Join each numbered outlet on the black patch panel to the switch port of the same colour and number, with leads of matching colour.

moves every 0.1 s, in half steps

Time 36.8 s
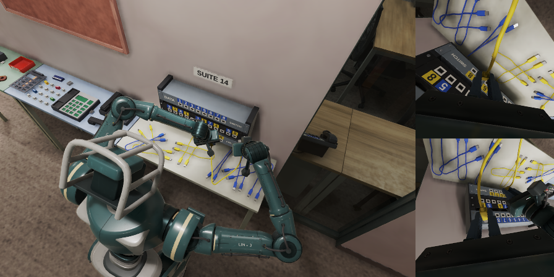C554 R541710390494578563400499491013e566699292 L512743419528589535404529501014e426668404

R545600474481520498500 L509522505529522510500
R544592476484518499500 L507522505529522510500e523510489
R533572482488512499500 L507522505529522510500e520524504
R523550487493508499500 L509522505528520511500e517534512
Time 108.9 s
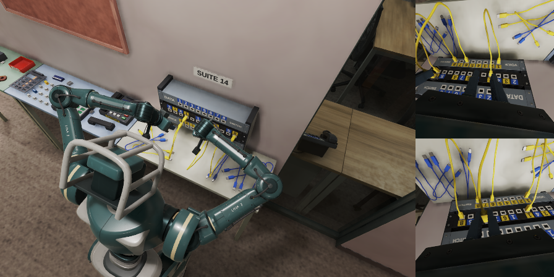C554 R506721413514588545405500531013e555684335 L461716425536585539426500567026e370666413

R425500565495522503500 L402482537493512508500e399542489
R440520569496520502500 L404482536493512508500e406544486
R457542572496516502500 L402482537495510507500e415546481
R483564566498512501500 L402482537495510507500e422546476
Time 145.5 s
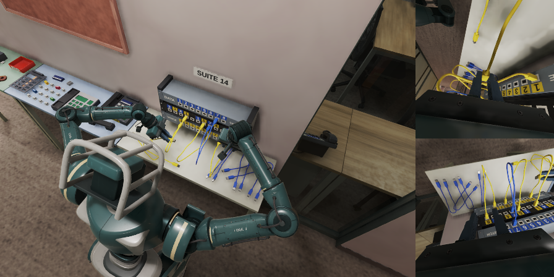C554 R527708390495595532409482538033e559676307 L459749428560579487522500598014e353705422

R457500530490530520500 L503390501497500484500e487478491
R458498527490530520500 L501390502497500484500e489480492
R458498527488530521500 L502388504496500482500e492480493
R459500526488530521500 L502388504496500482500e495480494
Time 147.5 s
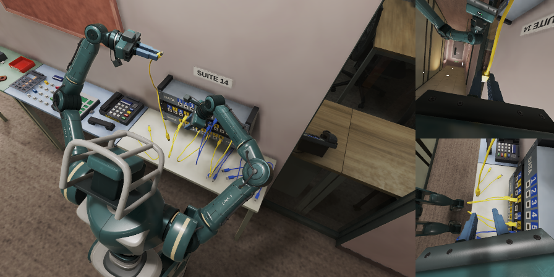C554 R482706419449583523519486597033e543669340 L459628434596522481520500598014e367674418

R443498534488530521500e485512534 L498388505498498487500
R441498535490528520500 L498392505498498487500
R446498531492524515500 L499416507497498490500
R458500523495518512500 L500442504
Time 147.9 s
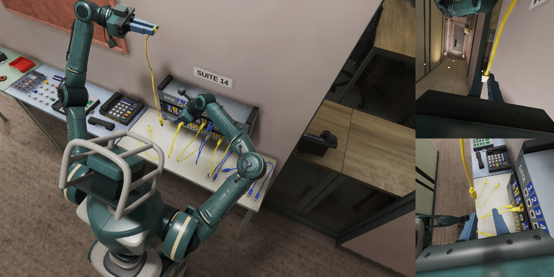C554 R470706426443578527540497592033e539670347 L458606435597514481519500598014e380661412

R477500511 L500470504
R493500504499502503500 L501490502
R500500500 L501500502499500498500
hold
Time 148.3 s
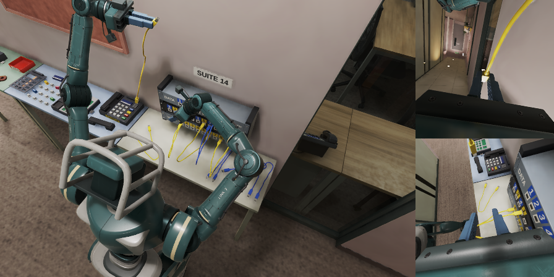C554 R467706427442576528544500590033e538670349 L458602435598513482518500598014e384658410

hold
hold
hold
hold
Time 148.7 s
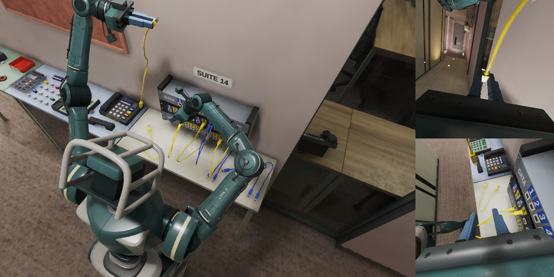C554 R467706427442576528544500590033e538670348 L458602435598512482519500598014e384658410

hold
hold
hold
hold
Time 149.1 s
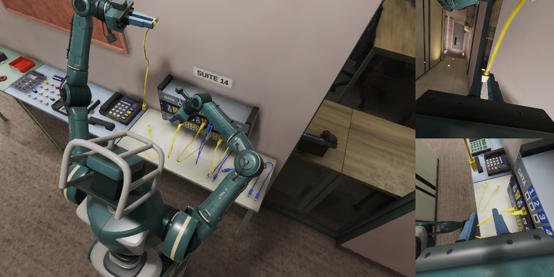C554 R467706427442576528544500590033e538670348 L458602435598512482519500598014e384658410

hold
hold
hold
hold
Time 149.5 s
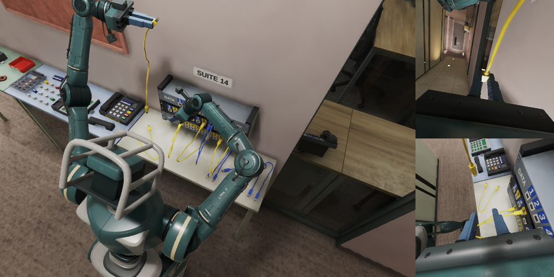C554 R467706427442576528544500590033e538670348 L458602435598512482519500598014e384658410

hold
hold
hold
hold
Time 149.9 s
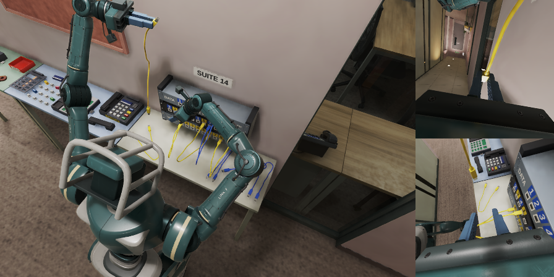C554 R467706427442576528544500590033e538670348 L458602435598512482519500598014e384658410

hold
hold
hold
hold
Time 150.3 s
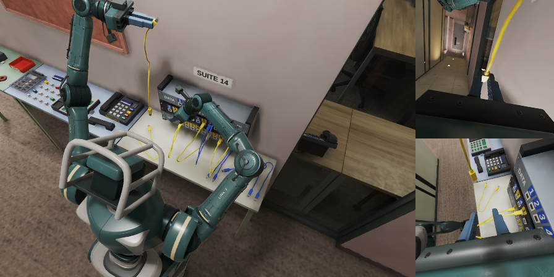C554 R467706427442576528544500590033e538670348 L458602435598512482519500598014e384658410

hold
hold
hold
hold
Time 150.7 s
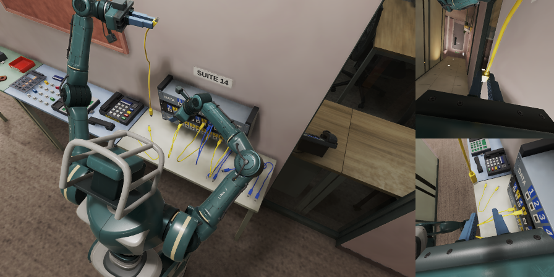C554 R467706427442576528544500590033e538670348 L458602435598512482519500598014e384658410

hold
hold
hold
hold
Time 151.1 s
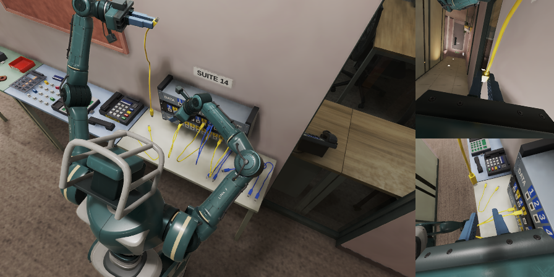C554 R467706427442576528544500590033e538670348 L458602435598512482519500598014e384658410

hold
hold
hold
hold
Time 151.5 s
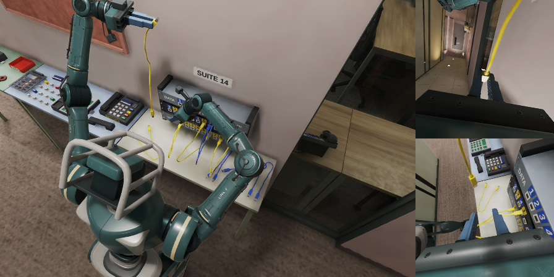C554 R467706427442576528544500590033e538670348 L458602435598512482519500598014e384658410

hold
hold
hold
hold
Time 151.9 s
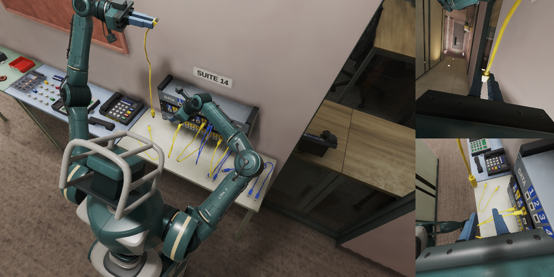C554 R467706427442576528544500590033e538670348 L458602435598512482519500598014e384658410

hold
hold
hold
hold
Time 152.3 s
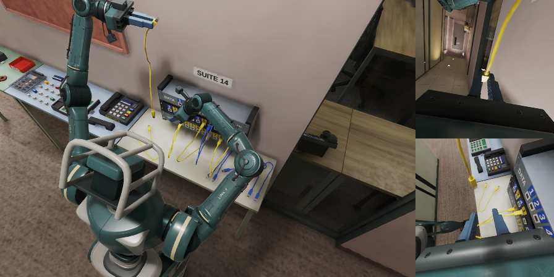C554 R467706427442576528544500590033e538670348 L458602435598512482519500598014e384658410

hold
hold
hold
hold
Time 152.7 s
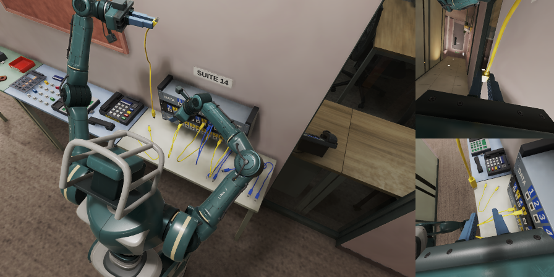C554 R467706427442576528544500590033e538670348 L458602435598512482519500598014e384658410

R490502507500496500500
R478506515498490501500
R472508520497482504500
R472508520498474505500e479544548
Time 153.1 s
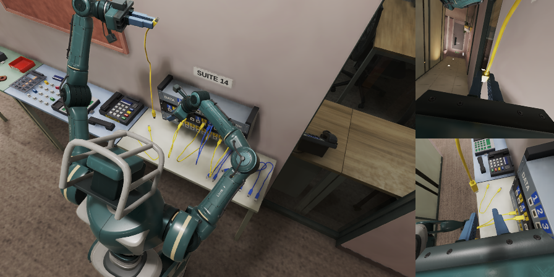C554 R463707430439576523537501593033e535673354 L458602435598512482519500598014e384658410

R471506518498470505500e473554555
R473506518498470505500e466552554
R470506517497470504500e457546552
R469506513495472504500e449538547
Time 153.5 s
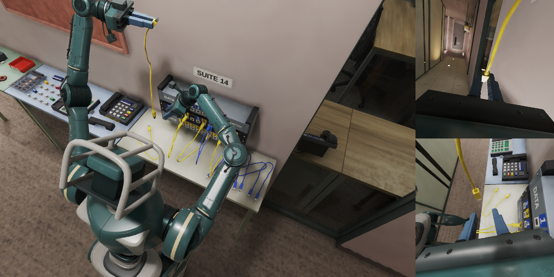C554 R457708434433574507515504599033e527684365 L458602435598512482519500598014e384658410

R467504509497480504500e454524533
R471502505499488503500
R480500501
hold
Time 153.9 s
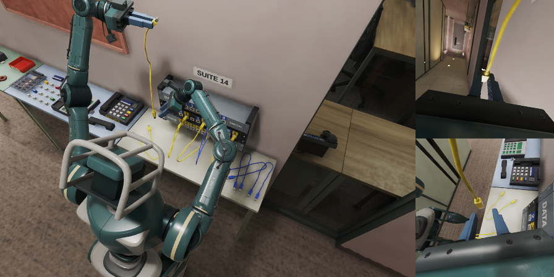C554 R452709435431573499504506600033e520687370 L458602435598512482519500598014e384658409

R498500501500500500500
hold
R500500500
hold
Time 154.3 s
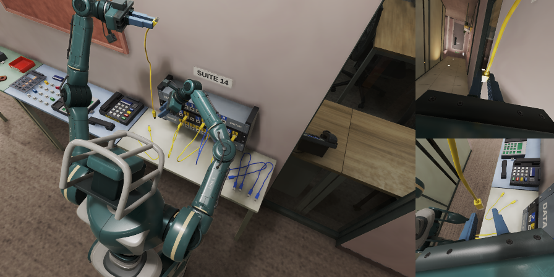C554 R451709435431573499504506600033e520687370 L458602435598512482519500598014e384658409

hold
R494500492
R485500487499500498500
R475498490499498498500
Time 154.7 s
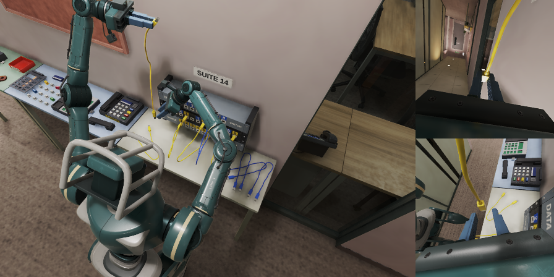C554 R449708434432573499504506600033e520687370 L458602435598512482519500598014e384658409

R469498495
R475500499
R484500499
R491498500
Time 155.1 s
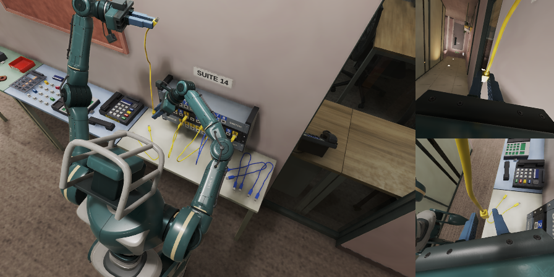C554 R445708433432573498504506600033e517686371 L458602435598512482519500598014e384658409

hold
hold
R502500499500500500466
hold
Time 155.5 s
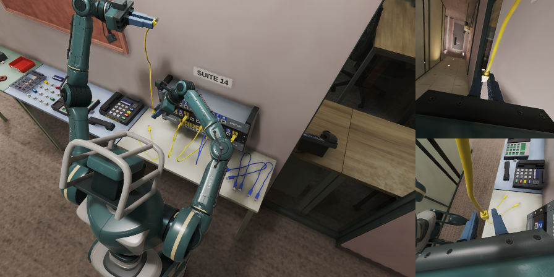C554 R445708433432573498504506600025e517686371 L458602435598512482519500598014e384658409

hold
hold
hold
hold
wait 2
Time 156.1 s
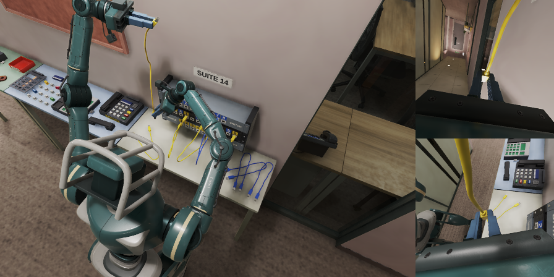C554 R445708433432573498504506600013e517686371 L458602435598512482519500598014e384658409

R510512497502498495500 L495518503501498502500
R522526496506494490500 L487542504502496504500
R530536494511488481500 L478574509502490508500
R531538491515482475500 L471600510502484517500
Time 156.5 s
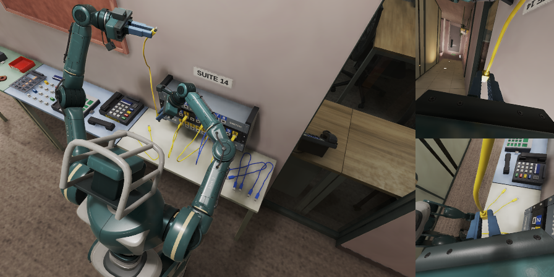C554 R450714432440580499498500600013e519687370 L455614437598517488513500599014e375666414

R531536491517480472500 L469612509502480523500
R530534492519480471500 L470608506502476526500
R527530491519480471500e504478489 L474604506501474529500
R527528491517480472500e502478490 L474600506499474530500
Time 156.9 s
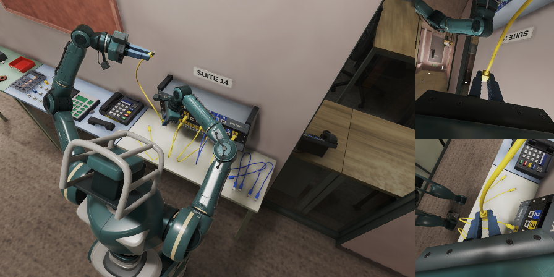C554 R455721430458591503481489598013e520684369 L449637438594535505494500600014e358676415

R526528494517480472500e502480490 L475592508498474528500
R524528495517480472500 L475588508496474529500
R524526495517480472500 L475588508494474529500
R522524494518482473500 L475586508493472528500e470506484
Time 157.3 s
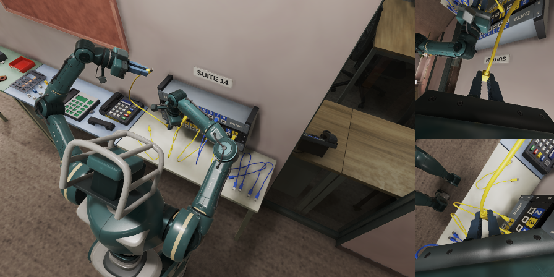C554 R461727429477597510464482592013e521680367 L443656440582554521475500597014e349680413

R522524496518482473500 L477586507493472526500
R522524496519480471500 L477586507491474527500
R521526498519480471500 L475590508488474526500
R520526499517480472500 L475592508488474526500
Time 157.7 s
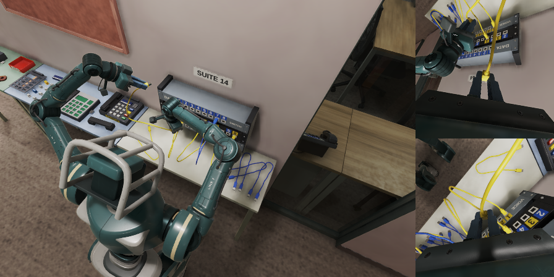C554 R466732429496597522447479582013e521677365 L438675441565569532456500590014e345682411

R521526498517480472500 L473596509487474524500e487512495
R522526500518482473500 L471602510486474522500e487514495
R521524503518482473500 L469606509485474520500e486520498
R522526505517480472500 L470606508487478520500e487522500
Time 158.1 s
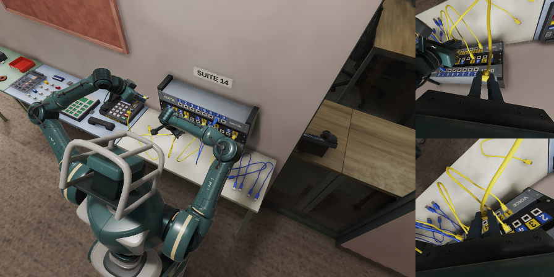C554 R470738429511593535432482571013e521674363 L432697443546582535439500579014e341685410

R521528506517480472500 L477584507491484513500
R521528507517480472500 L485556505493490508500
R521530512518480473500 L492528502
R521532516518482473500e482494504
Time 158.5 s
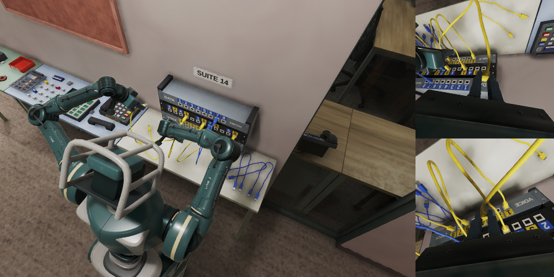C554 R475744431524584549419489558013e519672363 L429708444539585534434500575014e339689410

R521532521518482473500 L500500500
R523534529517480472500
R526544541515484475500
R528550553512488483500
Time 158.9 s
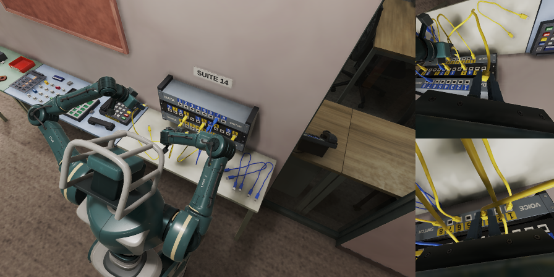C554 R480753439532572562412499547013e515674366 L429708444539585534434500575014e339689410

R524544549506492490500e490532520
R518532536
R510516520502500499500
R505508506
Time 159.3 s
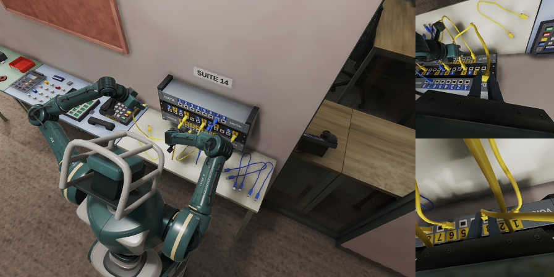C554 R484759445532569564410501544013e514680370 L429708444540585534434500576014e339689410

hold
R500500500
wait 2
R503498505
R503496512
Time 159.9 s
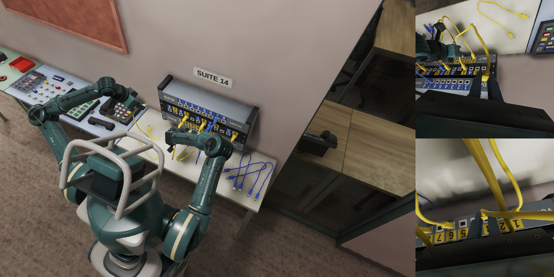C554 R484759446532569564411500545013e514680370 L429708444540585534434500576014e339689410

R504498513501500502500
R505500511
R505500511
R505500511
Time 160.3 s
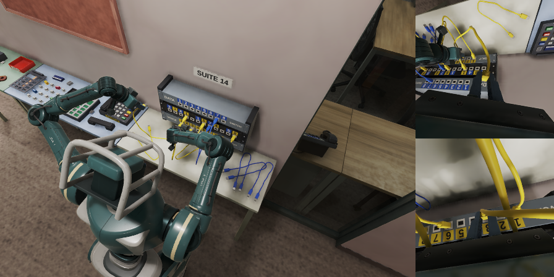C554 R485759449532570564411500545013e514681370 L429708444540585534434500576014e339689410

R505500511
R505500511
R504500509
hold
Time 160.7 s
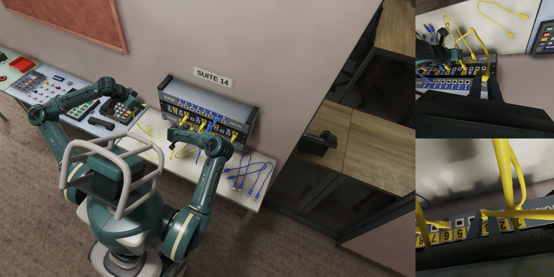C554 R486759450532570564411500545013e514682370 L429708444540585534434500576014e339689410

hold
hold
R504502507
R505502511
R506504513502498499500
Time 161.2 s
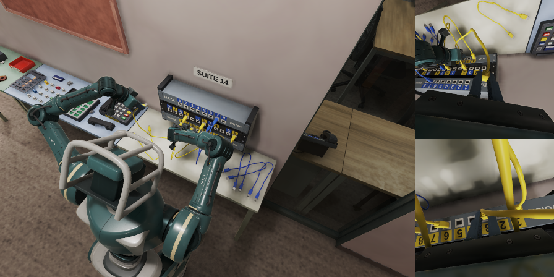C554 R486759450532570564411500545013e514682370 L429708444540585534434500576014e339689410

R507506514
R508506516
R508508516
hold
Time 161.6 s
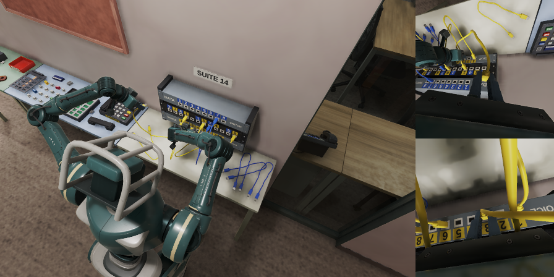C554 R486759451532569565410500544013e514683371 L429708443540585535434500576014e339689410

hold
hold
R504504507
R501500502500500500510e497494499
R501498502500500500508e497494499
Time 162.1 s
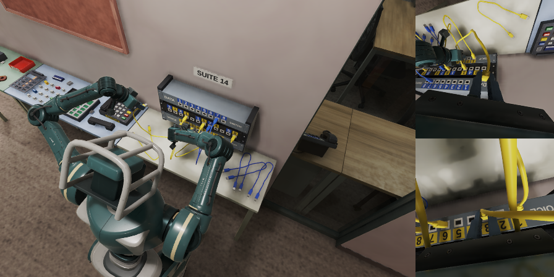C554 R486759451532569565410500544018e514682371 L429708444540585534434500576014e339689410

Re497496499
R500500500
R499500498
R497492495
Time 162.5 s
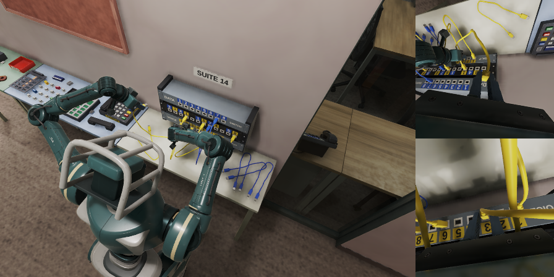C554 R486758451532569565410500544021e514682370 L429708444540585534434500576014e339689410

R493480486
R482458464498498501500
R473440444 L502502499
R469428433496496502500e508438461 L516508497500498500500
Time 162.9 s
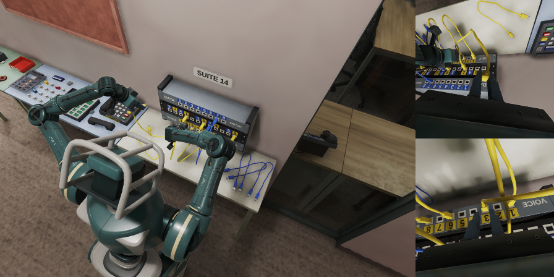C554 R483750444531569565410500543021e515675367 L429708444540585534435500576014e340689410

R471428432495494503504e510440457 L532518493502494499500
R475426434493492504500e517446452 L556532491504486498500
R479424434490490503500e522452449 L573542489504478498500
R492422437490490503500e530456443 L576550496505472496500
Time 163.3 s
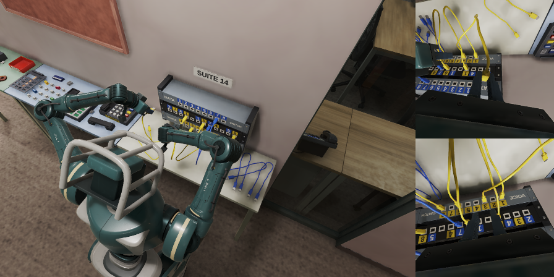C554 R477734429526573563407500538025e519663356 L440714442537584540427499569014e347686414

R505418442490490503500e541462438 L571556508506468495500
R521418447490488503500e550474433 L559564525506468495500
R535418454488488503500e558484432 L549568541506470495500
R549424458488488503500e562496432 L539570552505476496500
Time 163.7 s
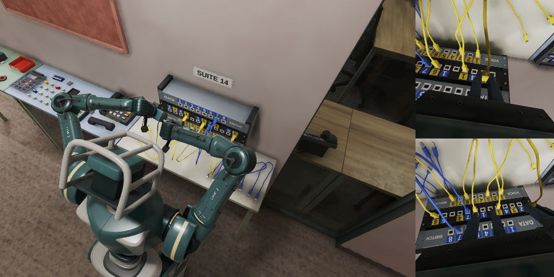C554 R481717418519578560405500530025e529657342 L453727447529581551414499550014e362684421

R561430461488488503500e564506431 L532568556504484498500
R569440460488488503500e562516432 L522552545504492498500
R577448456490488503500e561522433 L513536531502496499500
R580456454489488501500e556526433 L506518517
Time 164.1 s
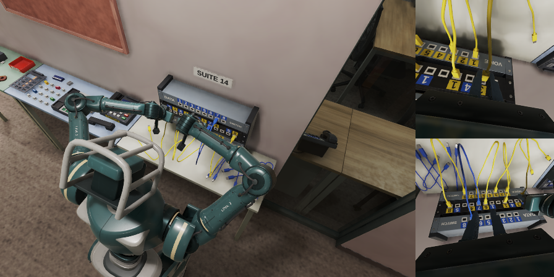C554 R495703409511583555402499521025e543660327 L459739457526579555410499543014e370688425

R582464453489488501500e551530435
R583470451489490501500e547534437 L501500502
R585478450489490501500e541536438
R588486448491490500500
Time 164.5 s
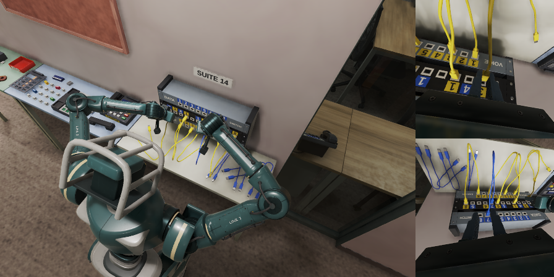C554 R513697398506587549401499512025e553667313 L459740457526579555410499543014e370688425

R590496447491492500500
R586508449491494500500
R585522450493494499500
R579538453e524556439
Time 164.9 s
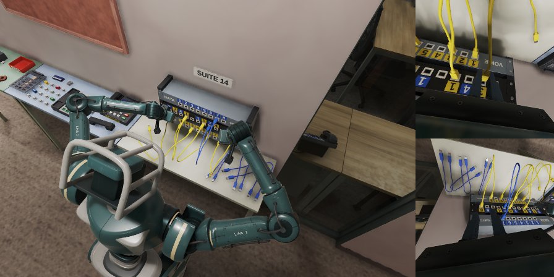C554 R531698387502590544400500506025e560678301 L459740457526580555410499543014e370688425

R575550457497498499500e519556439
R557544466
R538532477
R517516489
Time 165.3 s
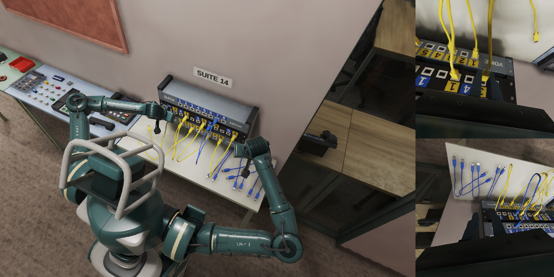C554 R544707379502590543400500505025e563689291 L459740457526580555410499543014e370688425

R505506497
hold
hold
L503500505
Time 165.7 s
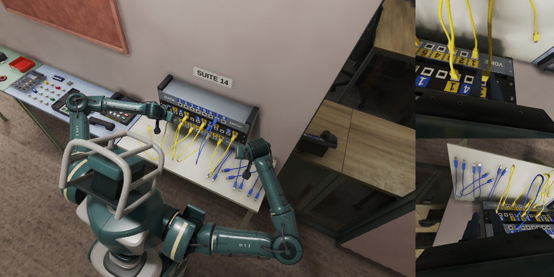C554 R544708379502590543400500506025e564689290 L459740458526580555410499543014e370688425

L505500511499500498500
L506500513
L505500511
L505500511
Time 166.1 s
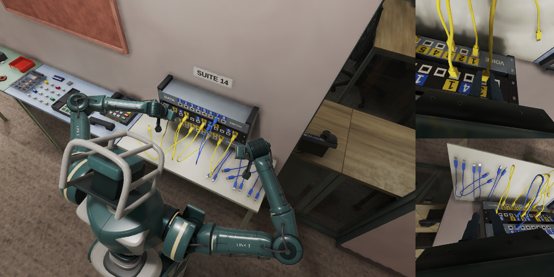C554 R544708379502590543400500506025e564689290 L460740460526580555410500543014e371689426

L505500511
L505500511
L505502511
hold
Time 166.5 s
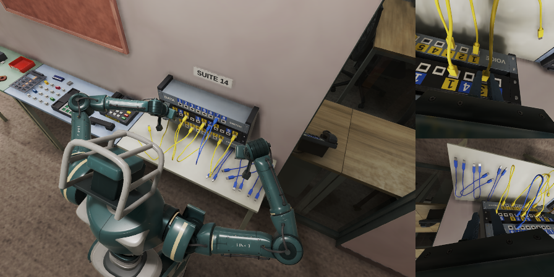C554 R544708378502590543400500506025e564689290 L461740462526580554410500543014e372689426

L501502506
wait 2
R501500502 L503504512
L507506519
L510510524
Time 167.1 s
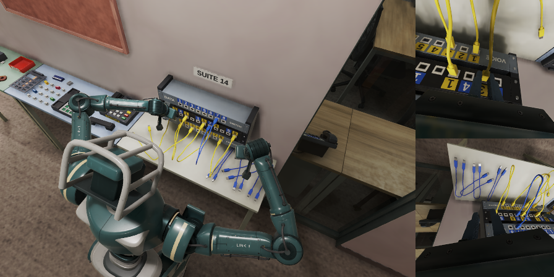C554 R544708378502590543400500506025e564689290 L461740463526580554410500543014e373689426

L510512524
L509512522
L509512522
hold
hold
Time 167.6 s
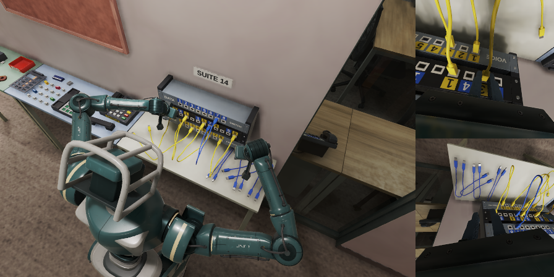C554 R544707378503590543400500506025e564689290 L462740463526580554410500543014e374690426

L503506512
L499502503502500499510
L498500501502500499508
hold
